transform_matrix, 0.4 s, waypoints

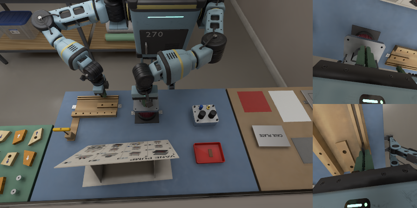R 325 -363 861, 0 0 -100, -100 2 0, 4. L 477 -111 986, 0 1 -100, -1 -100 -1, 4. Base. Camera 880 -94 1643, -52 5 -85, 6 100 2
right matrix: -0.018 -1.000 0.003 0.325 -1.000 0.018 -0.003 -0.363 0.003 -0.003 -1.000 0.861; gripper: 0.004
left matrix: 1.000 -0.011 -0.002 0.477 -0.011 -1.000 0.014 -0.111 -0.002 -0.014 -1.000 0.986; gripper: 0.004
base: 0.000 0.000 0.000

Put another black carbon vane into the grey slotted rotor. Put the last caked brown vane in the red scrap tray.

right matrix: -0.205 -0.979 0.006 0.332 -0.979 0.205 -0.004 -0.350 0.002 -0.006 -1.000 0.936; gripper: 0.000
left matrix: 1.000 0.007 0.000 0.480 0.007 -1.000 0.013 -0.106 0.001 -0.013 -1.000 1.050; gripper: 0.000
